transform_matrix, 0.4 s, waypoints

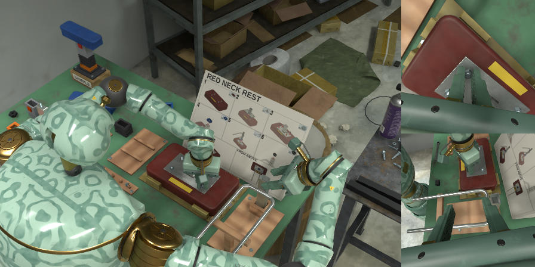R 470 -296 261, -7 74 -67, 100 9 -1, 47. L 459 -62 69, 0 -1 -100, -46 89 -1, 12. Base. Camera -290 -664 1298, 54 44 -72, 61 -79 -2
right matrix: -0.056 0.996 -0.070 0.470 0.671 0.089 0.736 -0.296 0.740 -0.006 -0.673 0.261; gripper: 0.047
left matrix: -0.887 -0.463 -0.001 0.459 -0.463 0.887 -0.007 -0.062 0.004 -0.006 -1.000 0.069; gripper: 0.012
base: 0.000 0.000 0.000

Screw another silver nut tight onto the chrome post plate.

right matrix: -0.056 0.996 -0.070 0.470 0.671 0.089 0.736 -0.295 0.740 -0.006 -0.673 0.261
left matrix: -0.926 0.378 -0.002 0.459 0.378 0.926 -0.004 -0.062 0.001 -0.005 -1.000 0.069; gripper: 0.000
